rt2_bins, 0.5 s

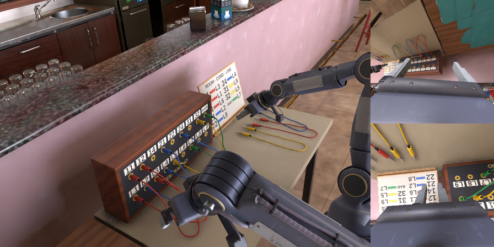R 546 -357 139, 73 -1 -68, 2 100 1, 26. L 312 331 327, 53 -28 -80, 47 88 0, 110. Base. Camera 3 719 832, 53 -68 -51, -81 -57 -8

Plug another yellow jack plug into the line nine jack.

0 119 87 70 128 118 128 194 128 128 128 128 128 128 0 128 128 128
